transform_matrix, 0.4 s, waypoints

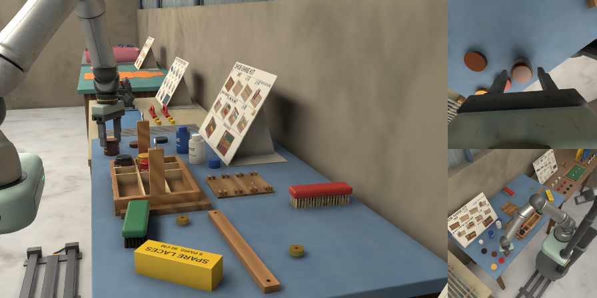R 320 421 48, 0 -1 -100, -61 -79 1, 65. Base. Camera 286 -1065 441, 26 92 -28, 96 -27 0
matrix: 0.789 -0.614 0.001 0.320 -0.614 -0.789 -0.008 0.421 0.006 0.006 -1.000 0.048; gripper: 0.065
base: 0.000 0.000 0.000

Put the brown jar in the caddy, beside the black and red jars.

matrix: 0.790 -0.613 -0.003 0.320 -0.613 -0.790 -0.002 0.422 -0.001 0.003 -1.000 0.045
